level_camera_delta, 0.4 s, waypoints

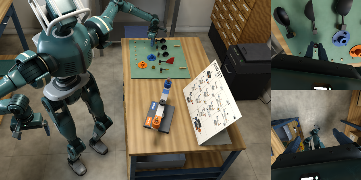R -406 917 561, 0 100 -1, -98 -1 -19, 110. L 173 1119 1509, 2 100 0, -34 1 -94, 17. Base. Camera 1182, 3 74 67, 100 -4 0

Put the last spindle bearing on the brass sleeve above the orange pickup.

R500500500 L496453359499501500483 B500500500
